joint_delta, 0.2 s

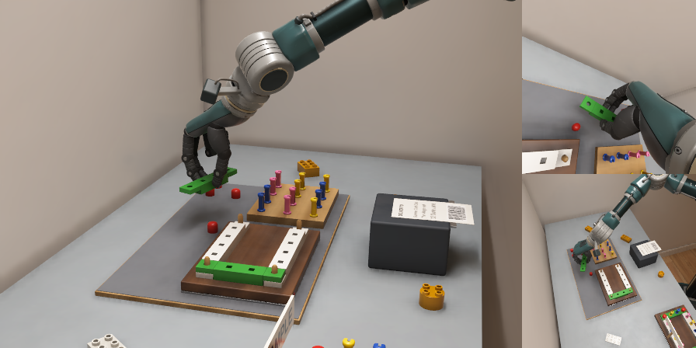R joints 48 110 -84 81 71 -39 69, 247 -769 85, -1 0 -100, 24 -97 0, 18, tips 15 30 124, 24 63 125, 6 63 125, -10 41 57, -22 41 52. Torso joints 668. Base. Camera 829 74 443, -60 -73 -33, -77 64 0

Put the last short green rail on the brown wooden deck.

R486501537583420338749485t503528488i498485495m499485493r499501500l500501499 B500500500
